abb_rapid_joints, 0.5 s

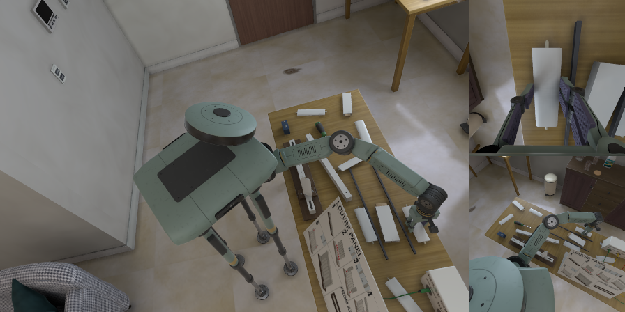R joints 32 108 114 62 62 79 34, 554 -566 831, 0 0 -100, -86 51 0, 45. Torso joints 613. Base. Camera -79 -699 2170, 18 59 -79, 77 -58 -26
MoveAbsJ [31.9,108.2,114.2,61.5,61.8,78.6,34.0], vmax, fine, tool0;
g_MoveTo 44.8;
Set_torso [613.3];
Set_base [0.0,0.0,0.0];

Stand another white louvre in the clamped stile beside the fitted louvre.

MoveAbsJ [20.0,110.5,107.2,70.0,52.7,88.0,50.7], vmax, fine, tool0;
g_MoveTo 29.9;
Set_torso [614.2];
